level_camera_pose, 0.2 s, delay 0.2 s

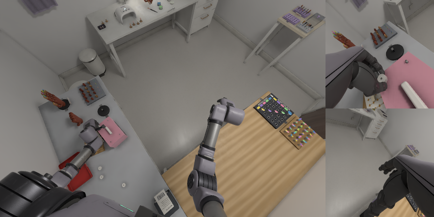R 337 737 279, 0 100 0, 38 0 93, 96, tips 15 -12 123, 26 105 124, 5 106 125, -16 106 122, -40 102 103. L -467 919 217, 1 100 0, 61 0 -79, 16, tips 14 -28 124, 22 -60 125, 5 -59 125, -11 -40 59, -27 -38 54. Base. Camera 1052, 0 93 36, 100 0 0
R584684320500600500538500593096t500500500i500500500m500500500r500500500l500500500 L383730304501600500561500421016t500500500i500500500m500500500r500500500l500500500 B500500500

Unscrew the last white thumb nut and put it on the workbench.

L383730304500600500600500494001t502486496i499509497m500505497r500499497l500498497
